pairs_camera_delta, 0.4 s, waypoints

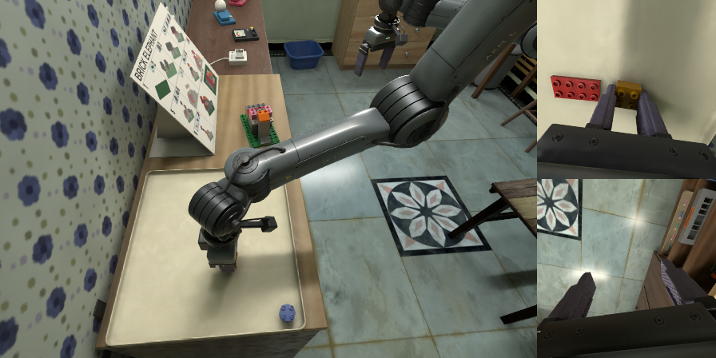R 342 -372 912, -3 61 79, -89 34 -29, 94. L -88 176 604, -2 61 79, 0 79 -61, 31. Base. Camera 609, 3 -61 -79

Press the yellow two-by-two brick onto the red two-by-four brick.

L: position x=+0 y=-9 z=-9 rotation rx=+0.0 ry=+0.2 rz=+0.2 grip=-31 | base forward=+0 left=+0 turn_left=+0.0
